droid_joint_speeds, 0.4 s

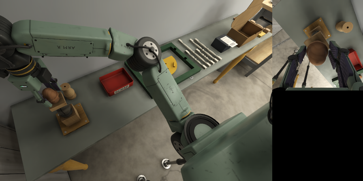R joints -5 121 -82 71 -62 107 22, 600 392 251, 0 0 -100, 88 -48 0, 57. Torso joints 618. Base. Camera 258 264 690, 43 -31 -85, -48 -87 8

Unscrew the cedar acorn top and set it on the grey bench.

[0.01, -0.01, 0.02, 0.00, -0.01, 0.00, 1.92, 0.52, 0.001, 0.000, 0.000, 0.000]
